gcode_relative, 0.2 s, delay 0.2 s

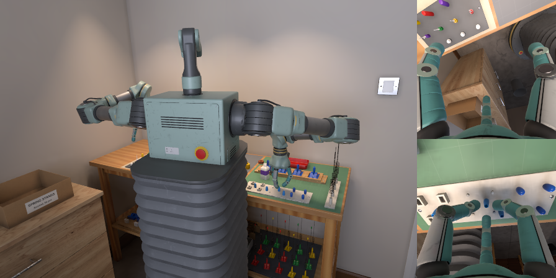R 393 -240 844, 0 0 -100, -70 -72 0, 25, tips 0 -21 147, 18 10 146, -18 10 147. L 374 439 1038, 0 0 -100, 0 -100 0, 142, tips 0 82 147, 71 -41 147, -71 -41 147. Base. Camera -825 -401 1446, 88 37 -30, 37 -93 -5

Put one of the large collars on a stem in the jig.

T1 G91 G1 X-0.2 Y-0.1 Z-1.8 A0.2 B0.2 C-0.3 S25.7
